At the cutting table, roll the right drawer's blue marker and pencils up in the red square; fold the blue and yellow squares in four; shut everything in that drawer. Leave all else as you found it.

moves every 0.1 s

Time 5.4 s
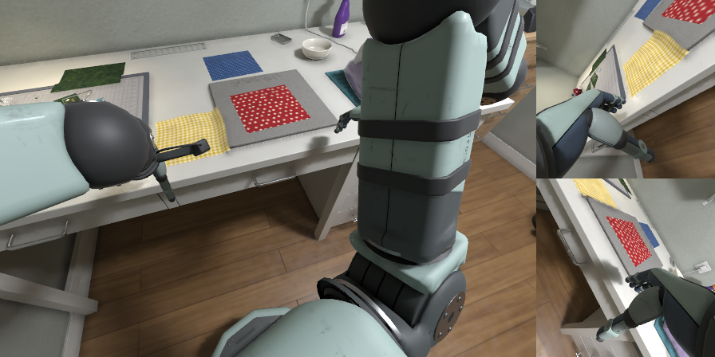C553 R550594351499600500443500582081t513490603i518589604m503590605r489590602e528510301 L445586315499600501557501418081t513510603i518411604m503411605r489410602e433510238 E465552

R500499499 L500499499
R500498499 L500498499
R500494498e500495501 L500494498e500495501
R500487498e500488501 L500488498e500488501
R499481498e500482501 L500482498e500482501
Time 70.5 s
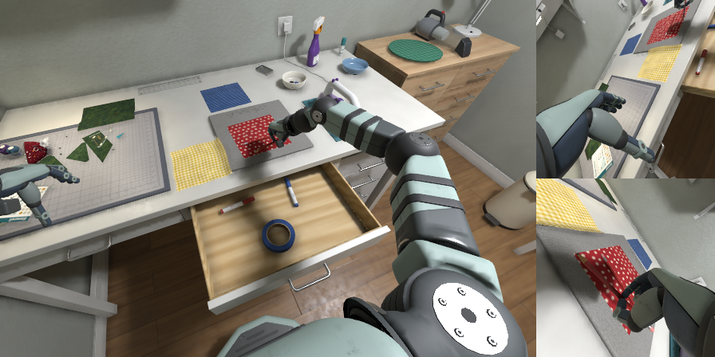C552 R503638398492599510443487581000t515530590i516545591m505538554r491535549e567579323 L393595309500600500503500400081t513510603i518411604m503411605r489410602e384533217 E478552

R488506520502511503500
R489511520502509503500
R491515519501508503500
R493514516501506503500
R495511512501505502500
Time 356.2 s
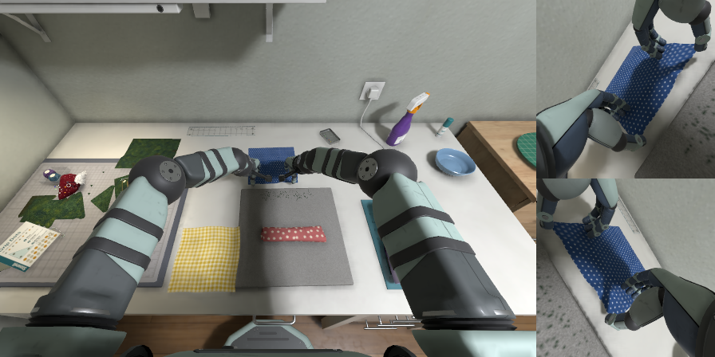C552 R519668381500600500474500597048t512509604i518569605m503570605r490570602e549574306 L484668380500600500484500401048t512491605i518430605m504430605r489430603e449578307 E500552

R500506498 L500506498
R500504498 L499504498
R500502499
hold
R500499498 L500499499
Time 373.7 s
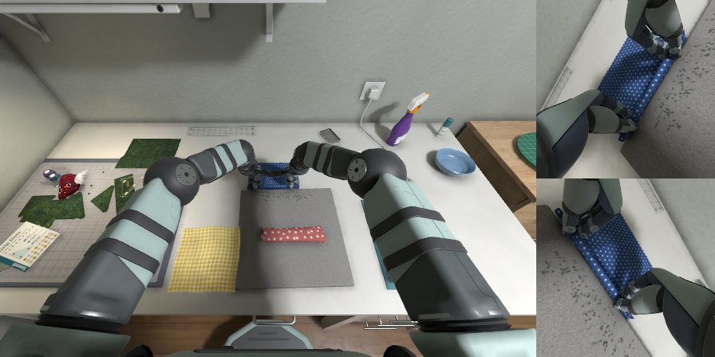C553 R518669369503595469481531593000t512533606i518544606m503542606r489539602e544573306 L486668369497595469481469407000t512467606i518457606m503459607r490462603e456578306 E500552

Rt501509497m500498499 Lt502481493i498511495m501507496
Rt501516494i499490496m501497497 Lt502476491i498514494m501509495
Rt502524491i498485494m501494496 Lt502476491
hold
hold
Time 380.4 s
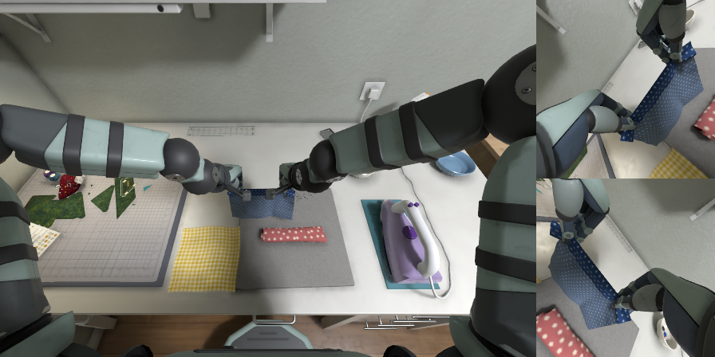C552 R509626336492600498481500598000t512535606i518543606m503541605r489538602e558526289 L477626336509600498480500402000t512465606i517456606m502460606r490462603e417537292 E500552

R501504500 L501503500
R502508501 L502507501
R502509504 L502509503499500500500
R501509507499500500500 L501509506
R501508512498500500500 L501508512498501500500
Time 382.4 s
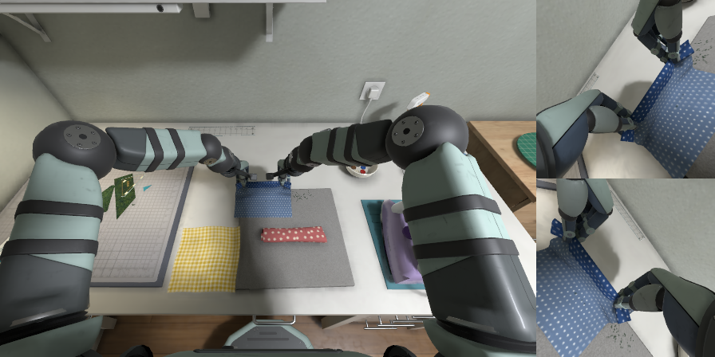C552 R509651361494599485480513597000t512535606i518543606m503541605r489538602e551551303 L477651361506599485480486403000t512465606i517456606m502460606r490462603e429557304 E500552

R501507508500500500500 L500507508
R501505505 L500504506
R500502502
R500500500
L500499499
hold
L500500498
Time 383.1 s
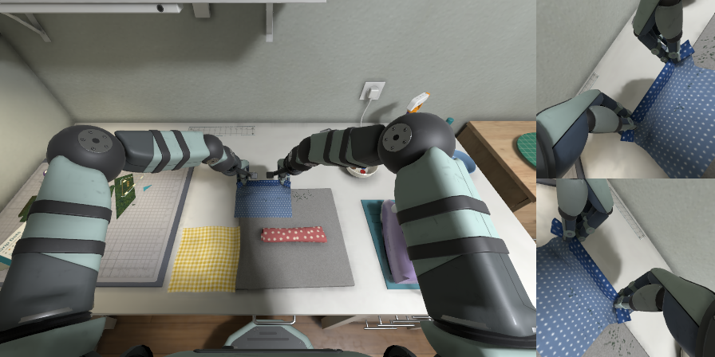C552 R509654364494599485480514597000t512535606i518543606m503541605r489538602e550554304 L477653364506599485480486403000t512465606i517456606m502460606r490462603e431560305 E500552

R500501496 L501501496
R500503493499500499500 L501503493499500500500
R501505490498500499500 L500505490498501500500
R500506487498500500500 L500506488498501500500
R500508485498500500500 L500508486498500500500
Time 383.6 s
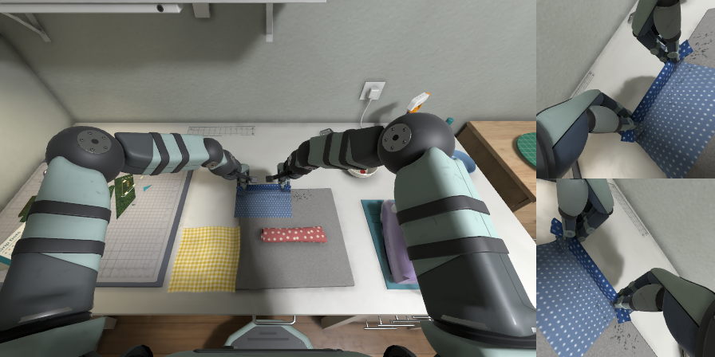C552 R509655361495598483480515597000t512535606i518543606m503541605r489538602e550554304 L478655361506598483479485404000t512465606i517456606m502460606r490462603e430560305 E500552

R500508484498500500500 L500509485498500501500
R501509484497500499500 L500510484497500501500
R501510485497499499500 L500509485497500501500
R500511484497499499500 L500510485497500500500
R500511485498500500500 L500511486498500500500
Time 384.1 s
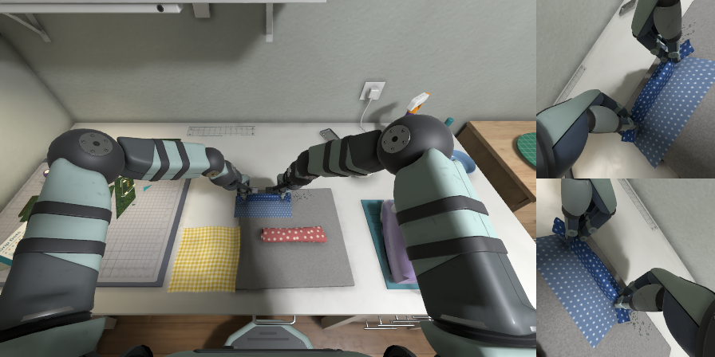C552 R509661352496597478480521596000t512535606i518543606m503541605r489538602e550556304 L478660353505597478479479404000t512465606i517456606m502460606r490462603e430562305 E500552

R500511487498500500500 L500511487498500501500
R500510489498500500500 L500509489498500501500
R500508491 L501508492
R501506493499500499500 L500506494499500500500
R500504496 L500503496
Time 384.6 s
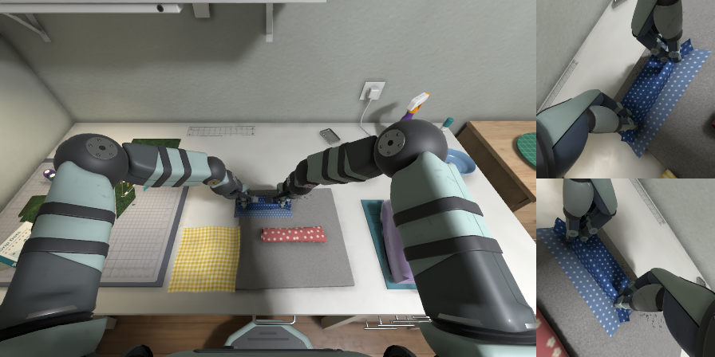C552 R509666347496597475480523595000t512535606i518543606m503541605r489538602e549558305 L477665348504597475479477405000t512465606i517456606m502460606r490462603e430564305 E500552

R500501498
hold
hold
R501498499498500501500 L500498499498501499500
R501496499496499502500 L499496499496501499500
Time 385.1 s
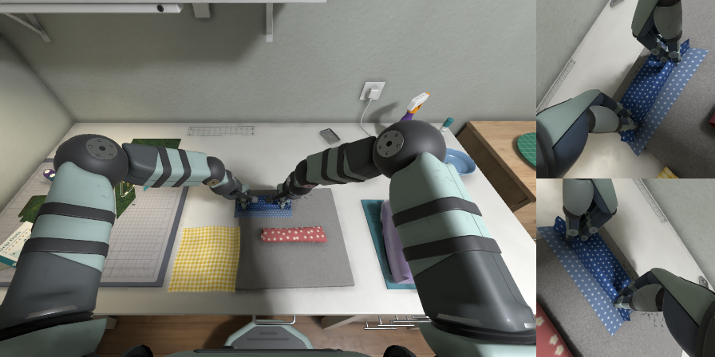C552 R509666347496596473480526594000t512535606i518543606m503541605r489538602e549558305 L477666347504596473478474406000t512465606i517456606m502460606r490462603e430564305 E500552

R500495499495499502500 L499495499495501499500
R500495499495500501500 L500495499495500499500r500499500
R501497497496500500500t502516494i499490496m501497498r500502500 L500497497496500499500t502484494i500511496m502504497r500497500
R501498496497500500500t501509497i500493498m501498499 L499498496497500500500t501491497i500507497m502502498
R501498496t500500499i500500499m501503500r500506500 L499498496t501500499i500500499m502497499r500493500
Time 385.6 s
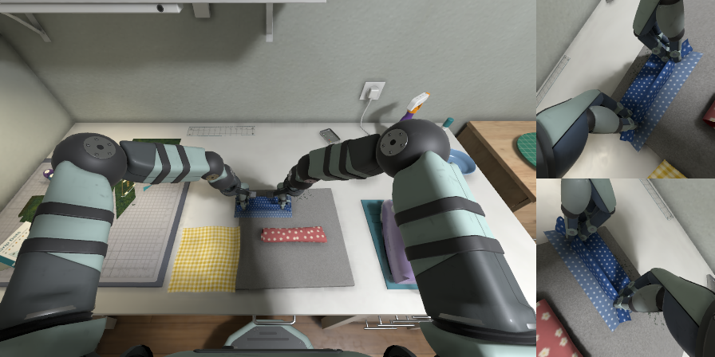C552 R510665346495594466479532592000t513534606i518543606m503541605r489540602e550558305 L477664347505594466478468408000t513466606i519457606m503459606r490460602e430564305 E500552

R501498496t500503499i500498500m501500500r500502500 L499498496t500497499i499503499m501500499r500499500
R501498496t500501498i499503500m500504500r500504500 L499498496t500498498i499499499m501497499r500496500
R501499496t501504498i499500499m500501500r500501500 L499499496t501496498i499500499m500499499r500500499
R501499497t501500497i499503498m499505499r500504500 L499499496t501499497i499496498m500495499r500496500
R502499497t500501498i500501498m500501500r500502500 L499499496t502496498i500497499m500499500r500499500
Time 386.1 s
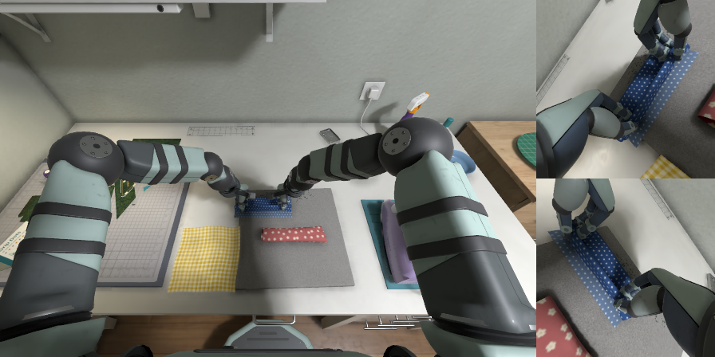C552 R510664344495594466479532592000t513534604i517545605m504544605r489544602e551557305 L477664345505594466478468408000t512468605i517457606m504456605r490456602e429563305 E500552

R502499496t500497499i500504498m500504500r500505500 L499499497t502500498i500492497m500497500r500496500
R501499496t500496500i500505499r500504500 L500499496i501492498m500498500r500497500
R500499496t500492501i500507500m500506500r500507500 L500498496t501506500i500490499m500494500r500493500
R500499496t500495501i500504502m500504500r500504500 L500499496t500506502i500496502e497504500
R501499496t500493501i500505502m500506500r500506500 L500499496t499509501i500497502m500493500r500493500
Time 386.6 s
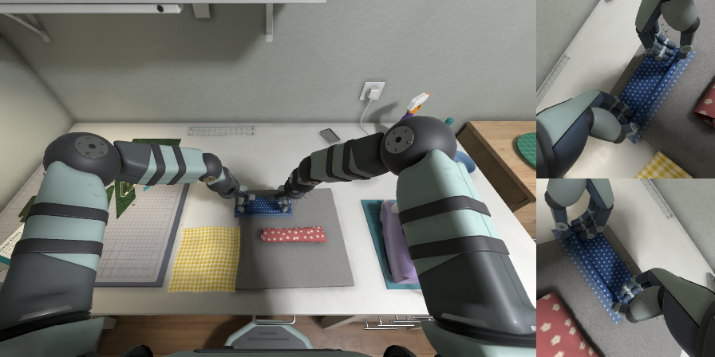C552 R510664343495594466479532592012t513527604i517553605m503551605r489552602e551556305 L476664344505594466478468408011t513471604i517446604m504449605r490449602e428563305 E500552

R501498496t500496501i500502501r500503500e504503501 L499499496t499506501r500495500
R501499496t500494500i500504500m500506500r500506500 L499499497t499508500i500496500m500493500r500493500
R501500496t500499500i500501500m500502500r500501500 L500499496t500502500i500499500m500498500r500498500
R501499496t500496500i500504500m500504500r500504500 L500499496t500504500i500496500m500496500r500496500
R501498497t500494500i500506500m500506500r500506500 L499498496t500506500i500494500m500494500r500494500
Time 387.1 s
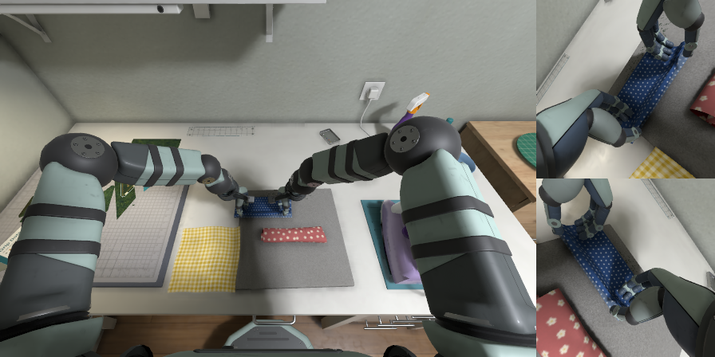C552 R510664341495594466479532592023t512522604i517557605m503557605r489557602e553556305 L476664342505594466478468408023t513478604i517442605m504443605r490442602e427563304 E500552

Rt500491500i500509500m500509500r500510500 Lt500510500i500491500m500491500r500491500
Rt500490500i500510500m500510500r500510500 Lt500510500i500491500m500491500r500491500
hold
hold
hold
hold
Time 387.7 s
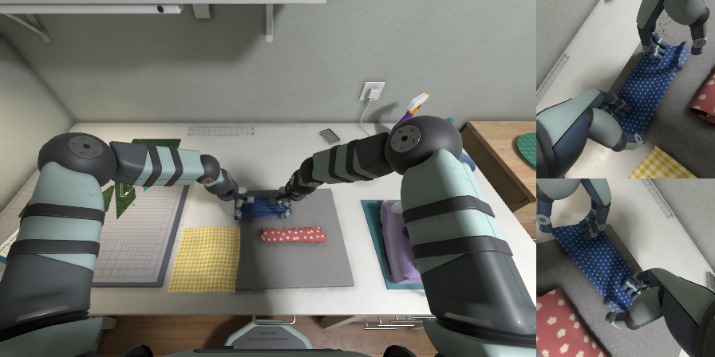C552 R511664341495594466479532592044t512511604i518568605m503568605r489568602e553556305 L476663342505594466478468408044t512489604i518432605m503432605r489432602e426563304 E500552

R503500497499499501500t500501500i500499500m500499500r500499500 L500500497499500499500t500499500i500501500m500501500r500501500
R505500495498499502500t500503500i500498500m500498500r500498500 L499501496498501499500t500497500i500502500r500502500
R504501494i500499500m500499500r500497500 L499501495i500501500m500500501r500503500
R501501494t501507500i500497500m500498500r500496500 L500501494t500493499i500503500m500501500r500504500
R500501495t500502500m500497500r500498500 L501501494t500498500m500502500r500502500
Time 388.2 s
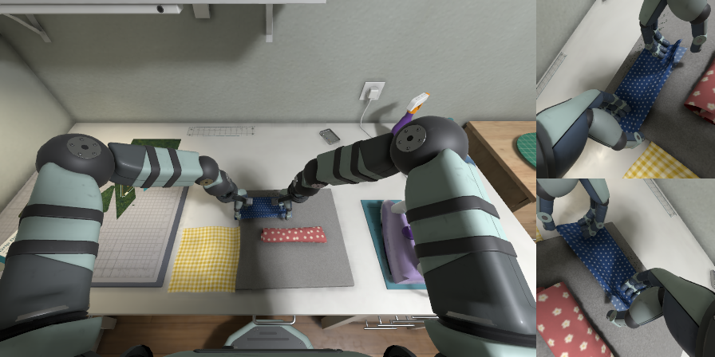C552 R512665339493593464477534591040t513514604i518566605m503567605r489565602e555556304 L475664340506593464477466409040t513486604i518434605m503433605r489435602e425563304 E500552

R500501495t500502500i500498500m500499500r500497500 L501501495t500499500i500501500m500501500r500503500
R500502495t500507499i500495500m500497500 L500501495t500494500i500504500m500502500
R500502495t500501500i500497500r500498500 L500501495t500499500i500502500m500502500
R500501496t500503500r500496500 L500501496t500499500i500501500m500501500
R500500497t500497500m500498500r500499500 L501501497t501493499i500504500m500503500
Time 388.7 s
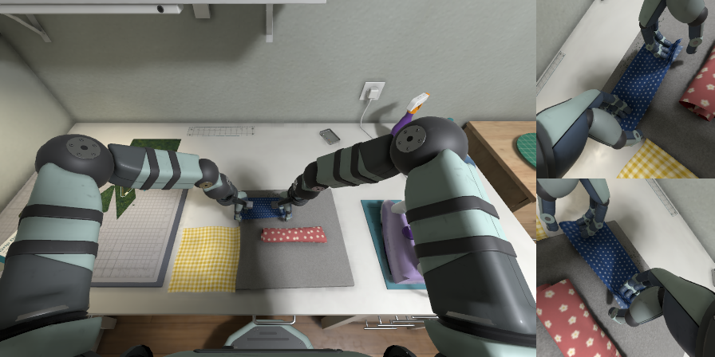C552 R512666337493593464477534591031t513519604i517562605m503563605r489561602e555556305 L476665338506593464477466409033t513482604i517438605m504436605r490437602e425563304 E500552

Rt500498500 Lt500501500i500501500
Lt500497500i500502500m500501500r500503500
Rr500501500 Lt500504501i500499500m500501500r500501500
L500499498
Lr500499500
hold
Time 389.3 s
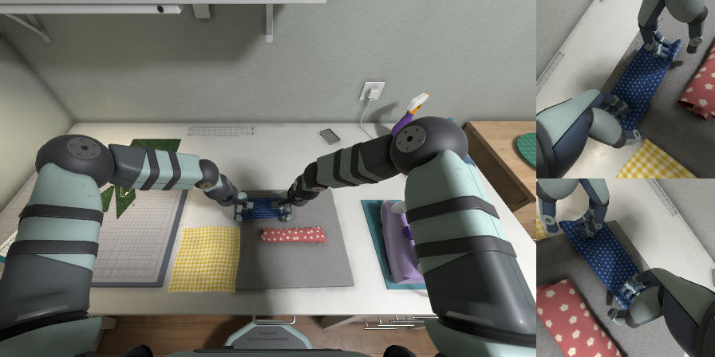C552 R512666337493593464477534591032t513517604i517562605m504562605r489562602e555556305 L476665338506593464477466409031t513482605i517439605m504438605r490439602e425563304 E500552

R500500499 L500500499
hold
R500501498
R500501498 L501501499
hold
hold
L500500499
hold
hold
Rm500501501 Lm500499501
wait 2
R500501500 L500500500
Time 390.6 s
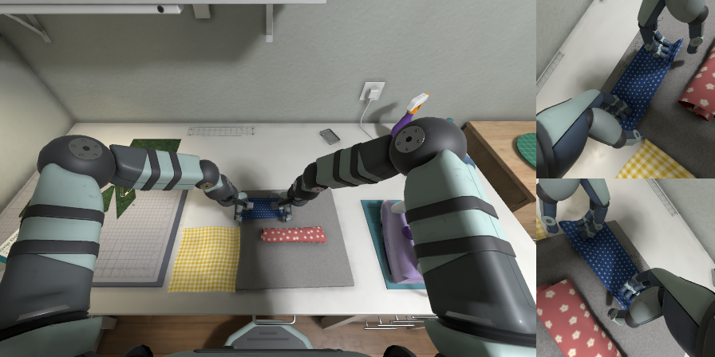C552 R511666337493593465477533592032t513517604i517562605m504561605r489562602e555557305 L476666338506593464477466409031t513483605i517439605m504439605r490438602e425564304 E500552

R500501502 L500501502
R500500503m499502501 L500500504m499498501
R500500504m499503501 L500500504
R501500504 L500500504m499496501
R501500504m500504501 L500500504m500496501
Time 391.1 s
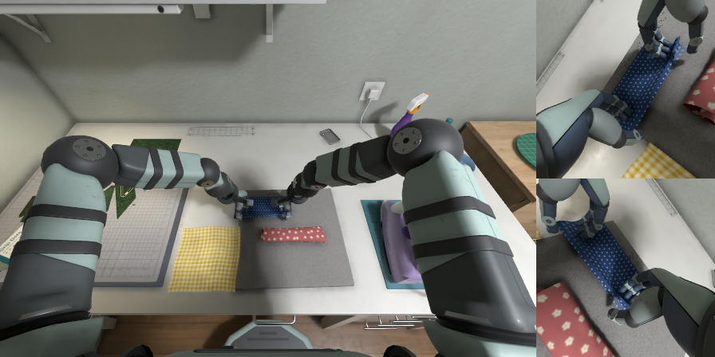C552 R511666340493593464477533591031t513517604i517562605m503560605r489562602e555557305 L476666340506593464476466409030t513483605i517439605m503440605r490438602e426564305 E500552

R500501504 L500500504
R500500504 L500500504m500496501
Rm500505501 Lm500495501
R500501500
hold
Rm500505501 Lm500495501
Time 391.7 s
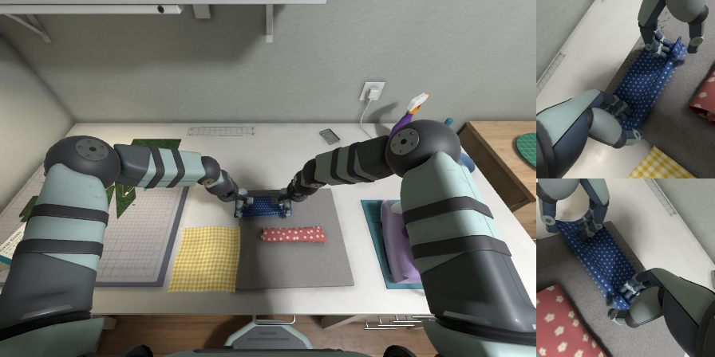C552 R512666341493593464478533592031t513517604i517562605m503561605r489562602e554558305 L476666342506593464477466409031t513483605i517439605m503439605r490438602e427565305 E500552

hold
Rm500505501 Lm500495501
R500500499t500501500i500499500m500503501r500499500 L501500500500499499500t500499500m500498501r500501500
R496492500502503501500t500502500m500501501r500497500 L506492500503496498500t500497499m500499500r500503500
R491481500506507503500t500507499i500496499m500499500r500495500 L512481500506493496500t500492499i500503500m500501500r500505500
R492477502508509504500t500502500i500498500m500497500r500498500 L510477502508491495500t500498500i500501500m500503500r500502500
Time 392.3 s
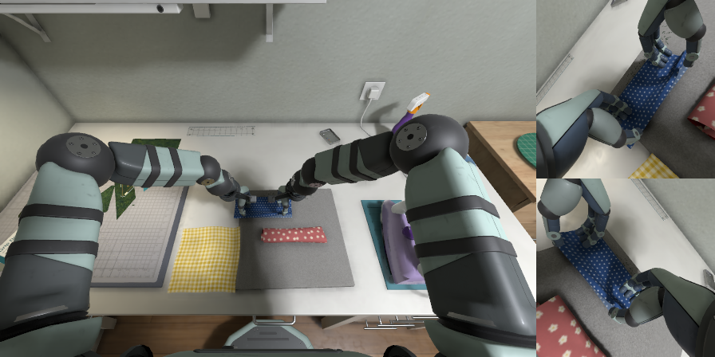C553 R510663341490594468481530594029t513519604i517560605m503562606r489559602e555555304 L478662342510594468481471406029t513480604i517439605m503438605r490441602e426563304 E500552

R497481505509510504500t500501500i500499500m500499499r500497500 L504481505508490496500m500501500r500502500
R500487511509510504500t500505499i500497500m500498499r500497500 L500487511508490497500t500496499i500503499m500502499r500503500
R501491516508510504500t500500501i500499500m500498500r500498500 L500491517508490497500t500499500i500502500m500502500
R501496523508508503500t500503500i500496500m500496500r500496500 L500495524509492497500t500496500i500503500m500505500r500504500
R501499528508505501500t500502501i500497501m500496501 L500498528509495498500i500502501
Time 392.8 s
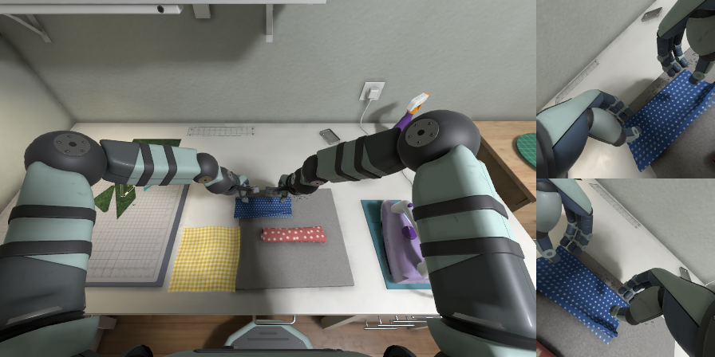C552 R509657351479597487498512599022t513523604i517556605m503557605r489555602e556553304 L479656353521597488497488401021t513476604i517443605m503443605r490446602e424561303 E500552

R500500520505502500500t500504500i500496500m500496500 L500500519506497499500i500503500m500505500
R500499508t500499500i501500500m500501500 L500500507502499500500i500504500
R500499499501500500500t500506499i500496499m500498500 Lt500498500i500501500m500501500
Rt500501500i500499500m500498500 Lt500501500
Rt500505499i500497500m500498500 Lt500501500i500500501
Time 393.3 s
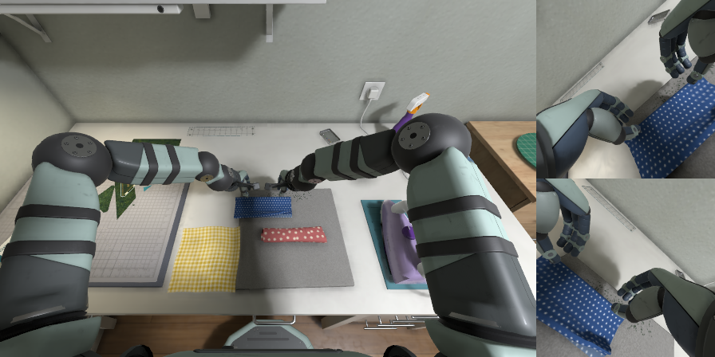C552 R508657355479597491499509600014t513527604i518553605m503554605r489553602e555555304 L479656356521597491498491400016t513474604i517445605m503446605r490447602e425562304 E500552

Rt501508498i500496499m500498499 Lt500496499i500502500m500502500
R501500498t500506498i500497499r500501500 L500500498t500497499m500501499
R501500495499500500500t500499500i500501500m500499500 L500500495499500500500t500499500i500501499m500499500r500499500
R501500493498500500500t499489502i500507501m500504501r500505500 L500500492498500500500t499507501i500495500m500495500r500495500
R500500491498499500500t499492502i500504501m500501501r500501500 L501500490498501500500t499504501i500498500m500498501r500498500
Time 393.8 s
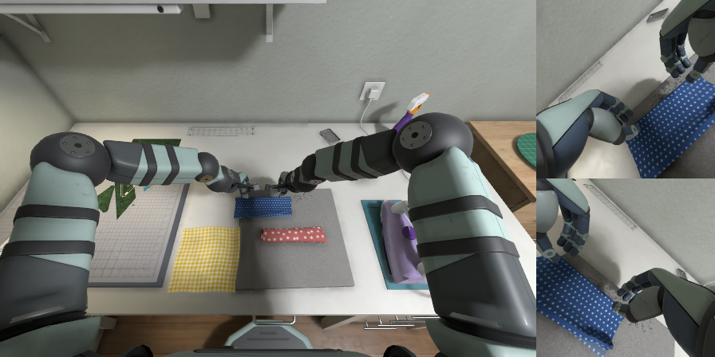C552 R509657354479597489499511599011t513529603i518552605m503554605r489554602e555554304 L479656355521597489498490401015t513474604i517446605m503446605r490445602e425562303 E500552

R500501489497499500500t500492501i500506500m500504500r500504500 L500501490497501500500t500506500i500495500m500496500r500496500
R500502489497499500500t500498500i500501500m500501500r501500500 L500502489497501500500t500502500i500499500m500499500r500499500
R500503489497499500500t500496500i500504500m500504500r500504500 L500503488497501500500t500505500i500496500m500496500r500496500
R501503489497500500500t500499500i500501500m500501500r500501500 L500503488497500500500t500501500i500499500m500499500r500499500
R501503488497500500500t500495500i500504500m500504500r500504500 L500503488497500500500t500504500i500496500m500496500r500496500
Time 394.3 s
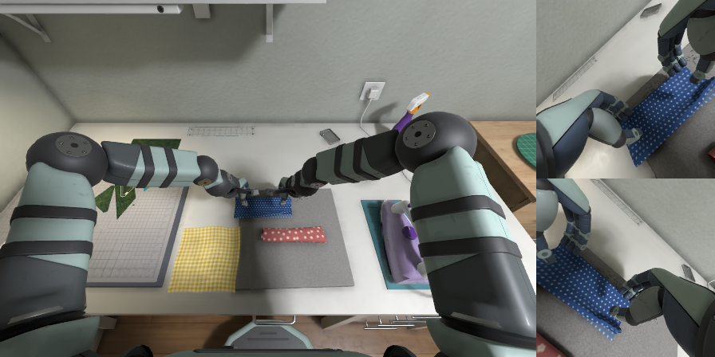C552 R509659348480596483497516599024t512521604i518558605m503558605r490558602e556554304 L479658349521596484497484401026t512480604i517441605m503441605r490441602e424562303 E500552

R500504487497499500500t500499500i500501500m500501500r500501500 L500504488497501500500t500501500i500499500m500499500r500499500e497506500
R500505487497499500500t500496500i500504500m500504500r500504500 L499505488497501500500t500504500i500496500m500496500r500496500
R501505488497499500500t500499500i500501500m500501500r500501500 L499505488497501500500t500501500i500499500m500499500r500499500
R501506490t500495500i500504500m500504500r500504500 L500505489t500504500i500496500m500496500r500496500
R501507492498500500500t500493500i500506500m500506500r500506500 L501507492498500500500t500507500i500494500m500494500r500494500
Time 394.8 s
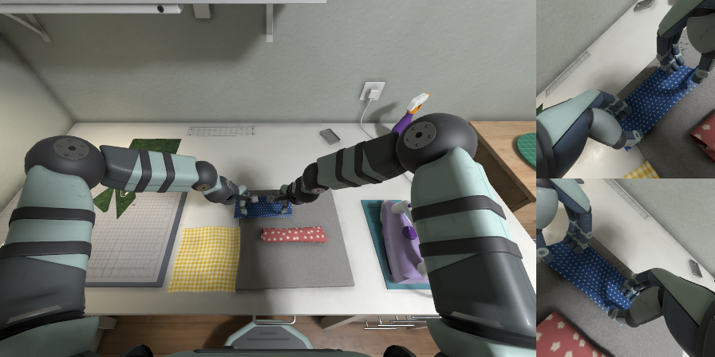C552 R509662342480596479496521598032t512517604i518562605m503562605r490562602e557555304 L479661343521595479495479402034t512484604i518437605m503437605r489437602e422563303 E500552

R500507495t500490500i500510500m500510500r500509500 L501508495t500510500i500491500m500490500r500490500
R500508497t500490500i500510500m500510500r500510500 L500508497t500510500i500491500m500491500r500491500
R500508498 L500507498
R500506499 L500505499
L501503499
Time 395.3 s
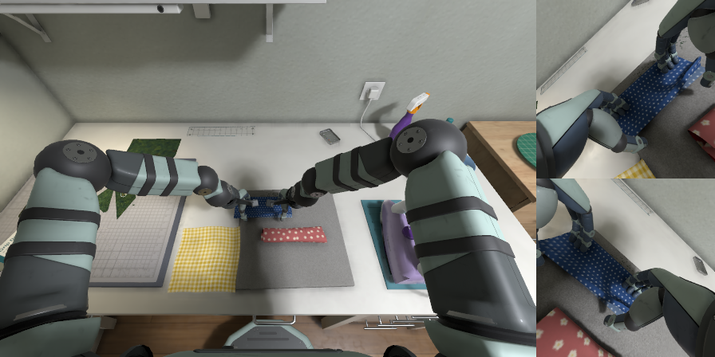C552 R509666341480595478496522597053t512507604i518573605m503573605r490573602e556558305 L479665342521595478495478403054t512494604i518427605m503427605r489427602e423566304 E500552

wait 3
R500500499m500501500
R500501498 L500500499r500499500
hold
hold
L500501499
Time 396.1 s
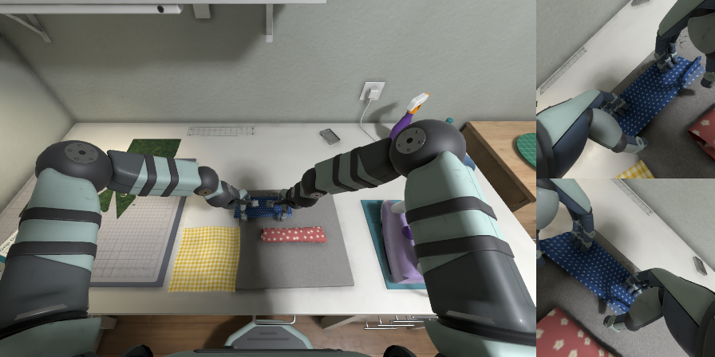C552 R509666341480595478496522598054t512506604i518573605m503573605r490573602e556558305 L479665342521595478495478402055t512495604i518427605m503427605r489427602e423566304 E500552

hold
hold
L501500498
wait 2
L500500499m500499500
R500501499 L500500500
R500501501 L500500501r500499500
R500501502m501502501r499501500 L500500502
R500500502 L500501502
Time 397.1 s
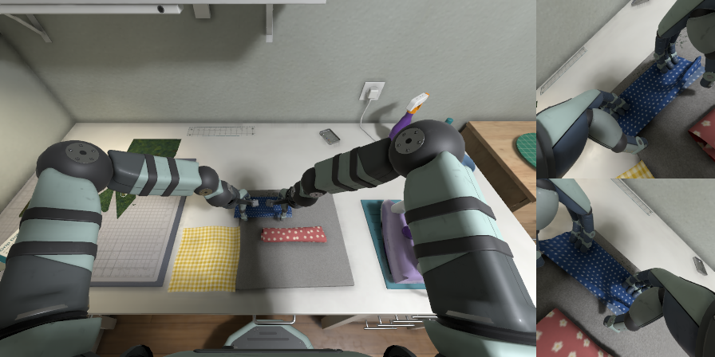C552 R509666342480595478496522598054t512506604i518573605m503572605r490573602e556558305 L479665343521595478496478402055t512495604i518427605m503427605r489427602e423566304 E500552

R501501502 L500501503
R501501503 Lm501499500
R501501503m500503501 L501500502
R500501503 L501501503
Lm500499501r500497500
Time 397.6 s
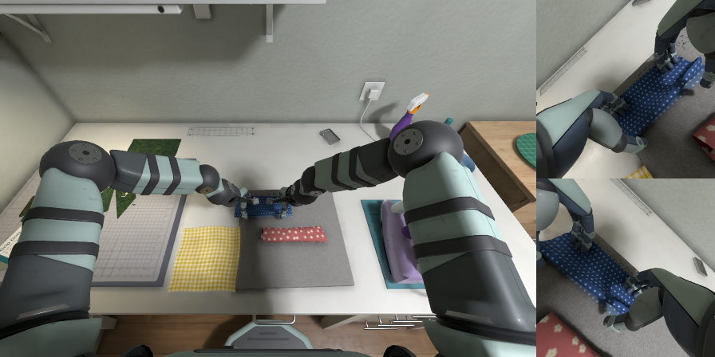C552 R509666344480595478496522598054t512506604i518573605m504571605r489573602e555559306 L479665345521595478496478402055t512495604i518427605m504427605r490428602e424567305 E500552

Rm499504500r500502500
R501501500m499505500
hold
Rm499505500 Lm499498500
hold
R501501501r501502501 L500500500
R501501502 L499500502
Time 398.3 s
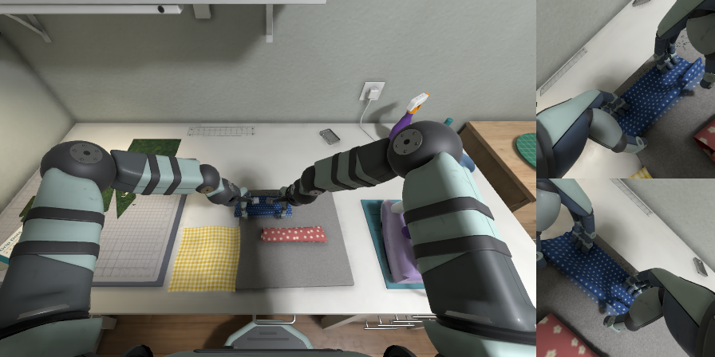C552 R509666344480595478496522598055t512506604i518573605m503573605r489573602e555559306 L480665345521595478496479402055t512495604i518427605m503427605r490426602e424567305 E500552

R501500503m500504501 L500501503
R501501503 L500501503
R501501503 L500501502
R501501503r499502500 L500501503
R500501504m500502501 L500500503m500497501
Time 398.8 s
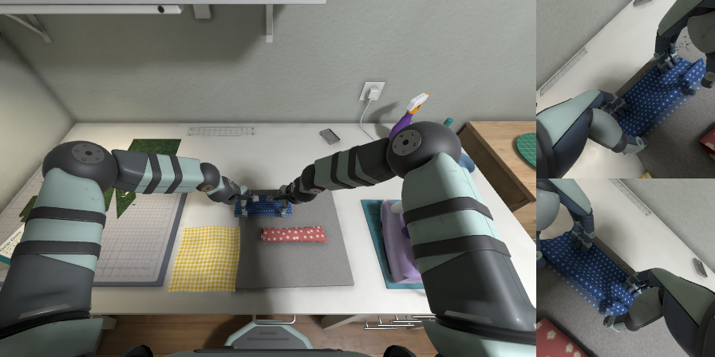C552 R509666346480595478496522598055t512506604i518573605m503574605r490574603e555559306 L479665347521595478496479402055t512495604i518427605m503427605r490426602e425567305 E500552

R500501504r499502499 L500501503r499498500
R501501503 L500501503
hold
hold
Rm499504500r500499500 Lr500498501
Lm500496500
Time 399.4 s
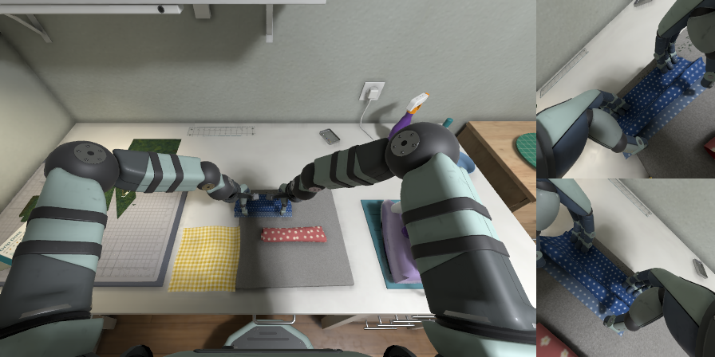C552 R509666347480595478496522598054t512506604i518573605m504573606r489575602e555559306 L479665348521595478495479402055t512495604i518427605m503428605r489426602e425567305 E500552

Rm499503500r500498500 L500500499t500499500i500501500m500497500r500499501
R501499500 L500499499
R501496500499500500500t500501500i500499500m500501500r500497500 L500497500499500500500m500499500r500502500
R501494500t501506500i500497500m500499500r500494500 L500494500499501501500t501493500i500504500m500502500r500506499
R500492499t500501500i500499500m500499500r500499500 L500492499t500499500i500501500m500501500r500499499
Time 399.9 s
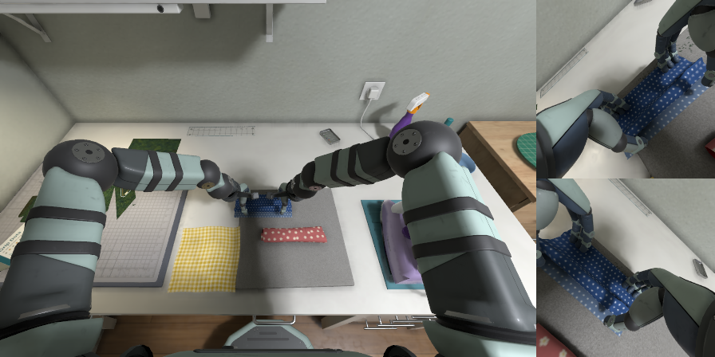C552 R509665347480595477496523597053t512507604i518572605m503574605r489571602e555558305 L479664348520595477495478403053t512493604i518428605m503426605r489428603e425566304 E500552

R500491497500500501500t500502500i500498500m500496500r500499500 L500491497t500498500i500502500m500504500r500501500
R500492495t500504500i500497500m500499500r500498500 L500491495t500497500i500503500m500502500r500503500
R501493493t500501500i500499500r500499500 L501492493t500499500i500501500m500501500r500501500
R501495491t500502500i500497500m500497500r500498500 L500495492t500498500i500502500m500503500r500503500
R500498491t500503500m500498500 L500498491t500497500i500502500m500502500
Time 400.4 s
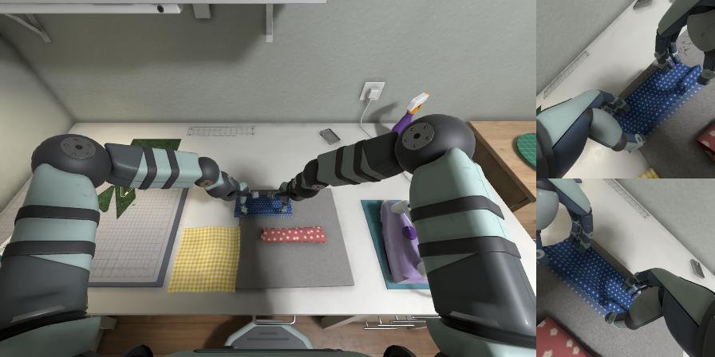C552 R509661344479595477496523597047t513510604i518569605m503572605r489569602e557555304 L479661345520595477495478403047t513490604i518431605m503429605r489430602e424563304 E500552

R500501491t500508500i500495500m500497500r500498500 L500500491t500492500i500505500m500503500r500502500
R500503492t500501500i500499500 L500502491t500499500i500501500
R500505492m500497500 L500505492m500503500
R500507494i500501500 L500507494
R500508496 L500507496
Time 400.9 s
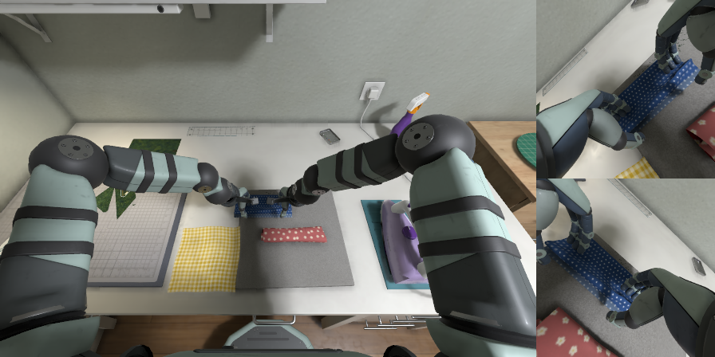C552 R509663341479595477496523597042t513513604i518567605m503567605r489567602e557556304 L479662342520595477495478403042t513487604i518433605m503433606r489432602e423564304 E500552

R500507497 L500507497
R500505497 L500506497
R500504497 L500505496
R501503497
L501501498
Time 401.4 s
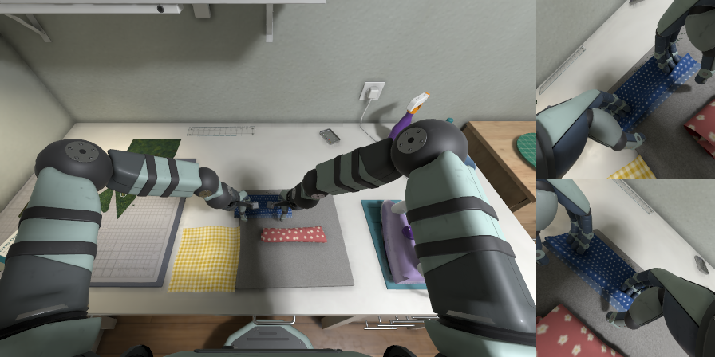C552 R509666340479595477496522597042t512512604i518567605m503567605r489567602e556558305 L479665341520595477495478403042t512488604i518433605m503433605r489432602e423565304 E500552

hold
R500501498
Lr500501500
hold
Lm500499500
R500502498 L500501498
Rr500500501
Rm501501500 Lm500499500
hold
L501501499
Rr500501500
Lr500499500
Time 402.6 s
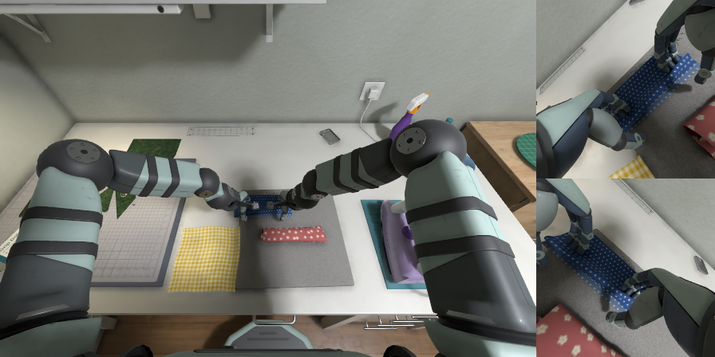C552 R509666340479595478496522597042t512512604i518567605m503566605r490567602e556558305 L479666341520595477495478403042t512488604i518433605m503433605r489433602e424566304 E500552

Rm499501501
Lr500499501
Rr500501501
R500501499 L500500500
R501501501r500502501 L500501501m500499501
R501501502m500502500 L500501503
R501501502 L500500503r500498500
R500501502r499503500 L500501503r500497500
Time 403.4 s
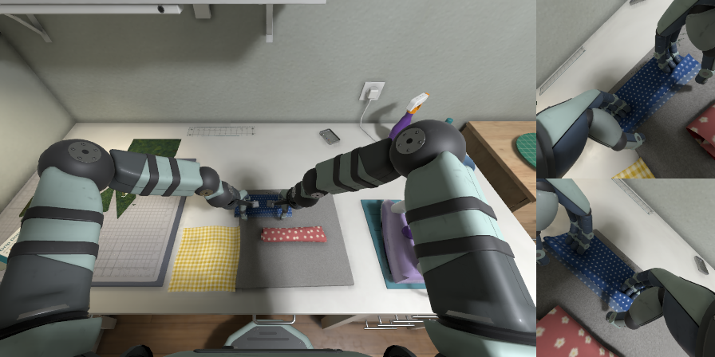C552 R509666341479595477496522597042t512512604i518567605m503567605r490566603e556558305 L479666342520595477495478403042t512488604i518433605m503434605r490434602e424566305 E500552

R500501502 L501501502r500497500
Lr500497500
L500501500m500497500
Rr500504500 Lr500497500
hold
Rm500502501 Lm500497501
Lr499497500
L500500500
R501500500 L500498500
